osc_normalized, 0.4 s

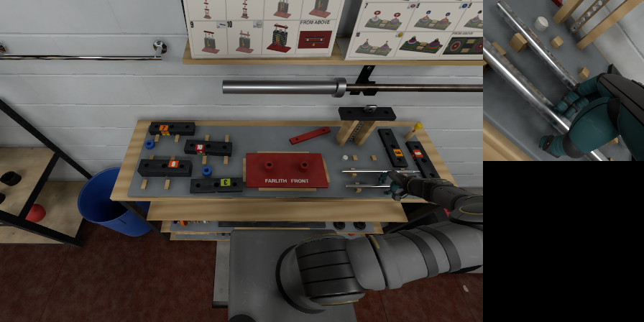R 380 -392 29, 0 0 -100, 100 -1 0, 35, tips 13 16 105, 18 63 105, 4 63 105. Base. Head 0 57. Camera 10 158 787, 54 0 -84, 0 -100 0

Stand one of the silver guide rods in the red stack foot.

[-0.001, 0.001, 0.004, 0.000, 0.000, 0.000, 0.14, 0.002, 0.001, -0.001, 0.000, 0.000, 0.000, 0.000, 0.000, 0.000, 0.000, 0.000, 0.000, 0.000, 0.000]
